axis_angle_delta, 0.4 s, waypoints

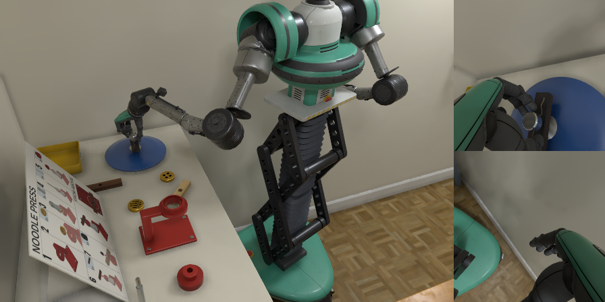R 134 -198 820, -42 -1 -91, 91 3 -42, 96, tips 15 -12 123, 21 106 124, 4 106 125, -13 107 122, -28 104 102. L 340 518 966, -2 -1 -100, -96 -26 2, 36, tips 14 -21 124, 24 -72 126, 6 -72 125, -10 -40 64, -21 -39 59. Base. Camera -757 959 1711, 63 -51 -58, -62 -79 1

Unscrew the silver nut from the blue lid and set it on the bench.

right position: 0.0 0.0 0.0
left position: 0.1 0.2 0.0; rotation: -0.02 -0.02 -1.00 49.8; gripper: 3.6; thumb: 0.1 0.0 0.1; index: 0.0 -0.1 0.0; middle: 0.0 0.0 0.0; ring: 0.0 0.0 0.2; little: 0.0 0.0 0.1
base: 0.0 0.0 0.0
